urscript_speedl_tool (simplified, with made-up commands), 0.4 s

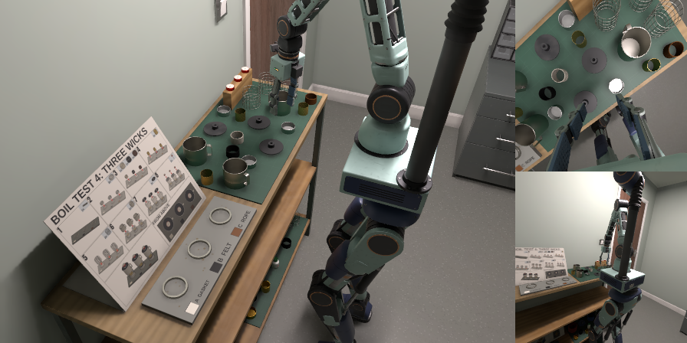R 85 856 1283, -6 100 4, 71 1 70, 68. Base. Camera 1004, 0 67 74, 100 0 0

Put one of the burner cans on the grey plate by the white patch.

speedl(in_tool([0.023, 0.111, 0.148, -0.01, 0.03, 0.23]), a=5)
rq_move(130)
set_base([0.000, 0.000, 0.000])
